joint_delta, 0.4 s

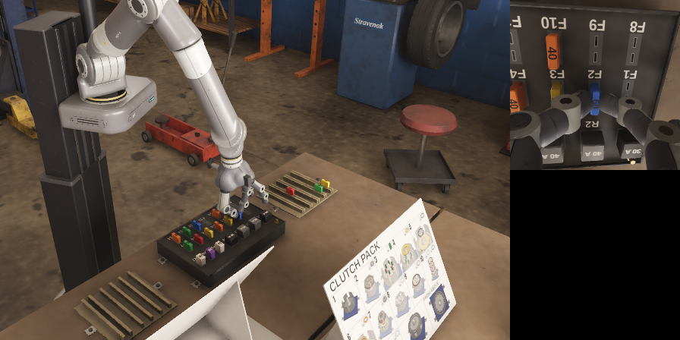R joints 34 46 21 119 -35 21 -59, 509 -92 71, 6 10 -99, 44 89 11, 2, tips 0 -13 174, 30 95 176, 0 12 177, -30 94 176. Torso joints 909. Base. Camera 878 -1318 983, -21 83 -52, 97 26 2

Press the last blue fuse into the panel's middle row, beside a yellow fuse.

R492513491494498491506498t500525487i500501500m500460475r500500500 T499 B500500500
